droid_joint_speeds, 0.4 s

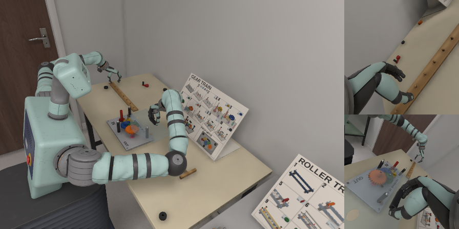R joints 89 45 -43 96 132 -98 11, 510 -25 134, -11 0 -99, 1 100 0, 39, tips 13 11 104, 18 68 106, 3 58 103. L joints 9 95 11 86 118 -65 7, 535 542 78, 1 -1 -100, -99 14 -1, 39, tips 12 -13 104, 20 -65 105, 6 -65 106. Torso joints 119. Base. Camera 58 -768 807, 49 65 -59, 82 -56 7

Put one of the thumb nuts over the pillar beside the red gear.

[0.21, -0.37, -0.17, -0.13, -0.19, 0.15, 0.23, 0.70, 0.000, 0.007, 0.000, -0.001, -0.005, 0.000, 0.000, -0.003, 0.001, -0.31, -0.29, 0.45, -0.36, 0.21, -0.31, -0.62, 0.51, 0.000, 0.000, 0.000, 0.000, 0.000, 0.000, 0.000, 0.000, 0.000, 0.000, 0.000, 0.000, 0.000]
